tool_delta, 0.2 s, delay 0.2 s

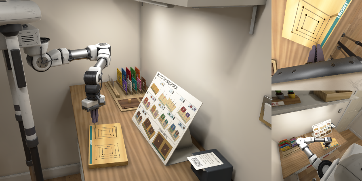R -205 633 1145, 0 100 0, -67 0 -74, 3. Base. Camera 702, 0 38 92, 100 0 0

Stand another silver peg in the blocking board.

R500500503500500500515 B500500500
